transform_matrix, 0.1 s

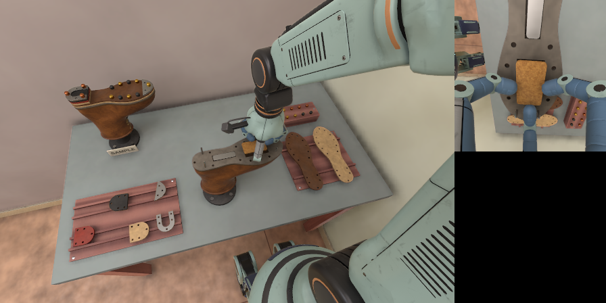R 318 36 246, 0 1 -100, 89 -45 0, 34, tips 0 -27 133, 21 12 133, -21 11 132. Base. Head -14 60. Camera 38 194 747, 49 -12 -86, -24 -97 0
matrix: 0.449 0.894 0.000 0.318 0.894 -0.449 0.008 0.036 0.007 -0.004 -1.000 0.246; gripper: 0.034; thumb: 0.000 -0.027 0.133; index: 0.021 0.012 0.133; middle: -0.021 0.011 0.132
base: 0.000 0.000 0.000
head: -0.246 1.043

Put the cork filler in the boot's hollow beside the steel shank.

matrix: 0.449 0.894 0.002 0.318 0.894 -0.449 0.002 0.032 0.003 0.001 -1.000 0.240; gripper: 0.019; thumb: 0.000 -0.022 0.131; index: 0.017 0.007 0.130; middle: -0.019 0.010 0.132
